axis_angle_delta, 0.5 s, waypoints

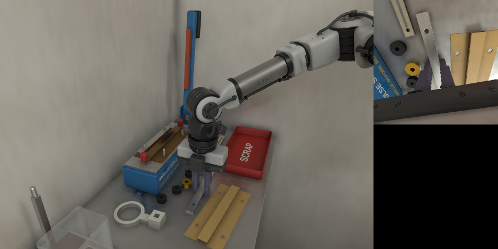R 670 27 15, 0 0 -100, -93 -37 0, 17. Base. Camera 345 405 428, 64 -64 -43, -71 -71 0

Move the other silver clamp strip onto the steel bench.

position: 0.0 0.0 0.0; gripper: 3.2
base: 0.0 0.0 0.0
